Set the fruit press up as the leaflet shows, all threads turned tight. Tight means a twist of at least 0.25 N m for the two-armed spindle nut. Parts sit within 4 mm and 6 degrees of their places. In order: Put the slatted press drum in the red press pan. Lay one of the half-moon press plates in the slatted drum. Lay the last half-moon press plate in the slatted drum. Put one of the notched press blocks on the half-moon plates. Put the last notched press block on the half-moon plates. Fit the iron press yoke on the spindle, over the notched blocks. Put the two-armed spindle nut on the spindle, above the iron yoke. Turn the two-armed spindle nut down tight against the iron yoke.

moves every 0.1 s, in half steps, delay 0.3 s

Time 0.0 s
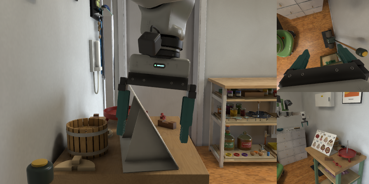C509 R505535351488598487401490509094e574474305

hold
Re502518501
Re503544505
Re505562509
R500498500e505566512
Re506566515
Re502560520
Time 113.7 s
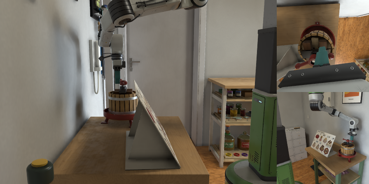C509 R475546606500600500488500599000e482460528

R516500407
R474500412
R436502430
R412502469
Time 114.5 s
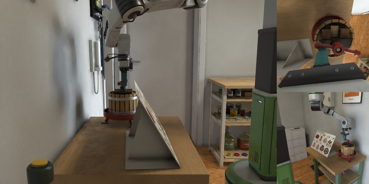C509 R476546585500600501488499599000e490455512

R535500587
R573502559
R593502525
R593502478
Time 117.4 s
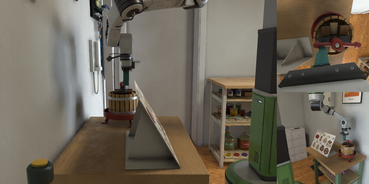C509 R484545585500600501488499599000e491453510

R513426567505500519540e466464547
R515432577505500522540e458466564
R517436581507500523540e459474575
R517436578507500523540e461474579
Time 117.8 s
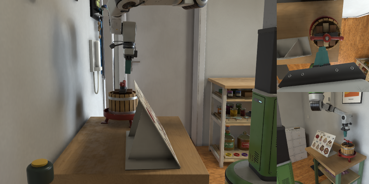C509 R486527594490599503488496599008e487443514

R515438577505500522540e462474588
R514442571506500521540
R510456554505500517540
R508472535502500510540
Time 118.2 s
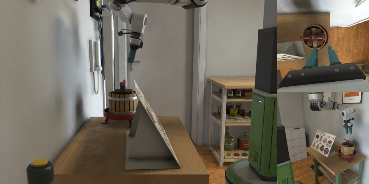C509 R490513611473596507489490599044e478437531

R503486518501500506532
R501494506
hold
hold
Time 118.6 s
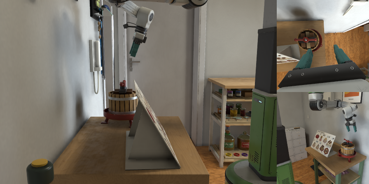C509 R491506620465593509490486599080e475434542

hold
hold
hold
hold
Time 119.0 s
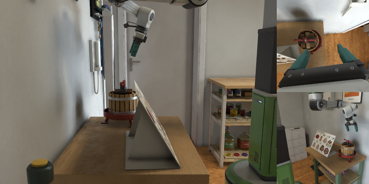C509 R491506620465593509490486599094e475434542

hold
hold
hold
hold
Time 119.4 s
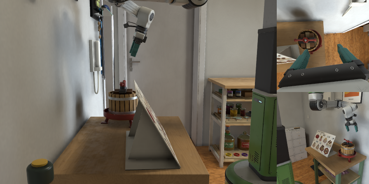C509 R491506620465593509490486599094e475434542

hold
hold
hold
hold
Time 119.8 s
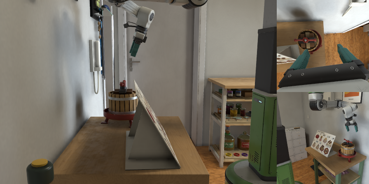C509 R491506620465593509490486599094e475434542

done
